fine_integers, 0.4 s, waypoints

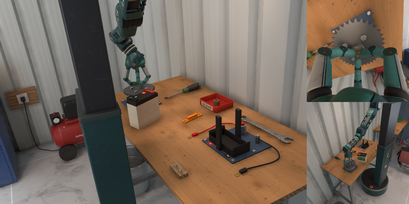R 98 449 97, 0 0 -100, -71 70 0, 15, tips 0 -16 135, 14 8 135, -13 8 135. Base. Camera -140 -801 573, 21 89 -41, 95 -28 -11
9778,44931,9683,-12109,28925,24,1451,0,-1586,13488,1353,781,13519,-1315,759,13548,0,0,0

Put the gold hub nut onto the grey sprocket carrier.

9775,44942,9780,-13023,28531,33,1417,0,-1684,13493,1455,783,13527,-1419,762,13558,-3,0,-1
